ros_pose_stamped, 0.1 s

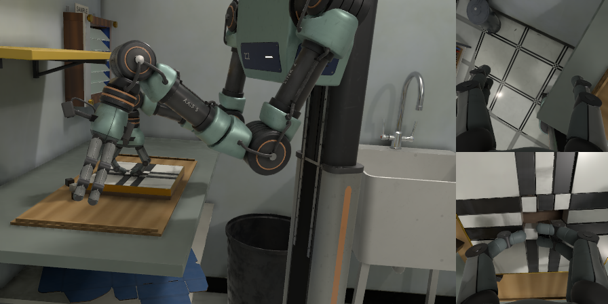R 406 -269 44, 0 0 -100, -92 38 0, 14, tips 0 -17 130, 12 14 131, -12 14 131. L 546 243 175, 36 16 -92, 3 -99 -16, 126, tips 0 75 145, 12 -74 147, -12 -74 147. Base. Camera 562 973 410, -35 -91 -22, -94 34 6
right_pose: {position: {x: 0.4063, y: -0.2687, z: 0.0436}, orientation: {x: 0.555, y: -0.832, z: -0.001, w: 0.002}}
right_gripper: {position: 0.0140}
right_thumb: {thumb_x: 0.0000, thumb_y: -0.0173, thumb_z: 0.1301}
right_index: {index_x: 0.0115, index_y: 0.0137, index_z: 0.1308}
right_middle: {middle_x: -0.0115, middle_y: 0.0138, middle_z: 0.1307}
left_pose: {position: {x: 0.5457, y: 0.2434, z: 0.1751}, orientation: {x: -0.980, y: 0.000, z: -0.182, w: 0.080}}
left_gripper: {position: 0.1261}
left_thumb: {thumb_x: 0.0000, thumb_y: 0.0751, thumb_z: 0.1454}
left_index: {index_x: 0.0115, index_y: -0.0741, index_z: 0.1465}
left_middle: {middle_x: -0.0115, middle_y: -0.0741, middle_z: 0.1465}
base: {forward: 0.0000, left: 0.0000, turn_left: 0.000}

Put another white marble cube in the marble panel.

right_pose: {position: {x: 0.4072, y: -0.2681, z: 0.0418}, orientation: {x: 0.555, y: -0.832, z: 0.000, w: 0.001}}
right_gripper: {position: 0.0000}
right_thumb: {thumb_x: 0.0000, thumb_y: -0.0148, thumb_z: 0.1286}
right_index: {index_x: 0.0115, index_y: 0.0117, index_z: 0.1293}
right_middle: {middle_x: -0.0115, middle_y: 0.0123, middle_z: 0.1297}
